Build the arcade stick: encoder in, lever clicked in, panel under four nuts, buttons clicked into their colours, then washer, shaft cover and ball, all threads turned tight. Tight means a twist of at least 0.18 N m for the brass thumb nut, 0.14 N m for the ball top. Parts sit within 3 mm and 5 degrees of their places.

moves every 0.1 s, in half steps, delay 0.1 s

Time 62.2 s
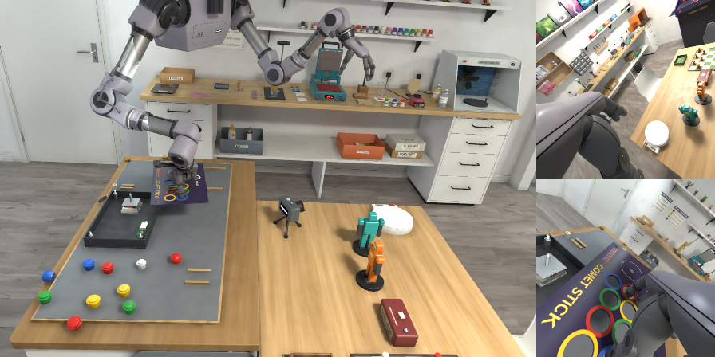C529 R431681537501600499491501600050t514502624i524589626m505545563r488543556l472540551e371611554 L592591616500600500415500552096t515512623i526395624m505394625r484394622l460398603e520601640

B525454443
B521462453
B515474467
Rt506537496 B508486482
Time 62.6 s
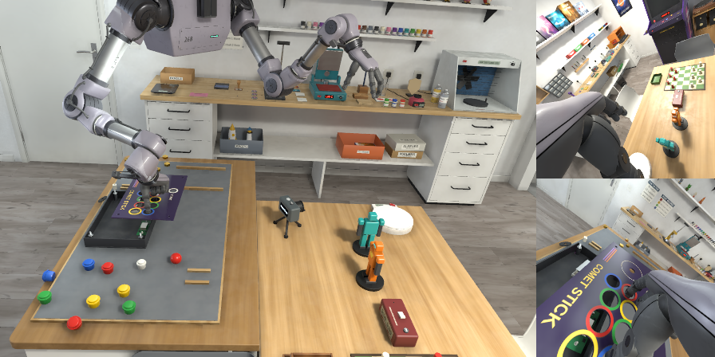C529 R415680519501600499506501600050t514502624i524589626m505545563r488543556l472540551e360611546 L585591573500600500423500564096t515512623i526395624m505394625r484394622l460398603e518601612

hold
hold
hold
hold
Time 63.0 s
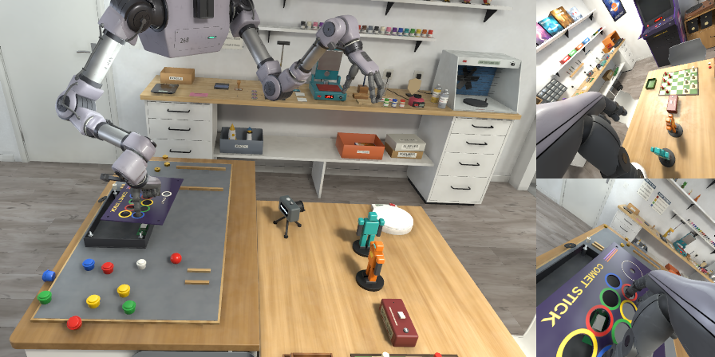C529 R411681516501600499509501600050t515502625i524589626m505545563r488543556l472540551e357611544 L583592565500600500425500567096t515512623i526395624m505394625r484394622l460398603e517601606

hold
hold
R494504481502496501500
R487510462502490501500
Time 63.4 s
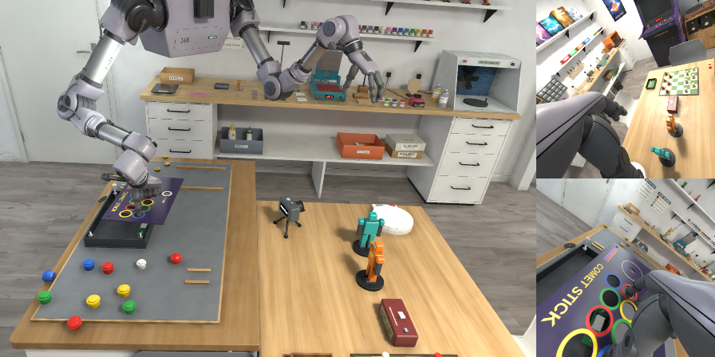C529 R411681516500600499509501600050t515502625i524589626m505545563r488543556l472540551e357611544 L583592565500600500425500567096t515512623i526395624m505394625r484394622l460398603e517601606

R485514451502488501500
R487512458502490501500
R492508474500492500500
R497502491
